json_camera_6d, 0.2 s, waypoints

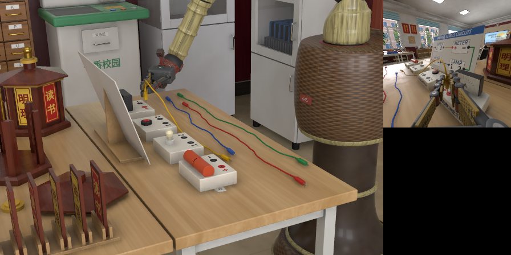R -154 -132 1913, -29 42 -86, -96 -8 28, 12. Camera 1407, -3 -94 -35
{"arm": {"position": [-0.154, -0.132, 1.913], "rotation": [-0.050, -0.902, -0.429, -0.957, -0.080, 0.280], "gripper": 0.012}}

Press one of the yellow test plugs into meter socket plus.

{"arm": {"position": [-0.154, -0.132, 1.913], "rotation": [-0.050, -0.902, -0.429, -0.957, -0.080, 0.280], "gripper": 0.000}}
